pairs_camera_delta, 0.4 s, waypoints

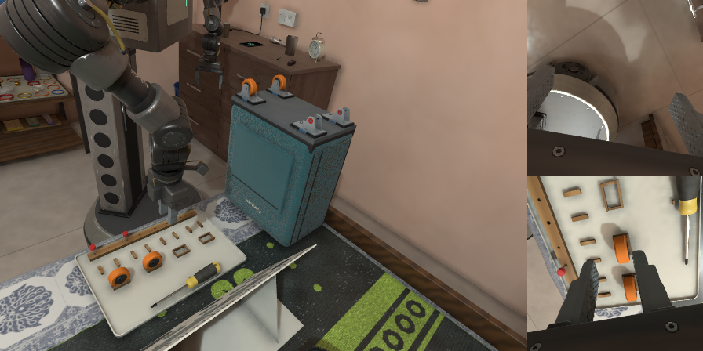R -246 100 787, -19 78 59, 67 54 -50, 34. L -290 -482 1616, -15 82 55, 99 14 6, 110. Base. Camera 1217, 15 -82 -55

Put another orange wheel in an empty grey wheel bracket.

R: position x=-49 y=+86 z=+29 rotation rx=-3.3 ry=+1.5 rz=-1.8 | L: position x=+0 y=+0 z=+0 | base forward=+0 left=+0 turn_left=+0.0
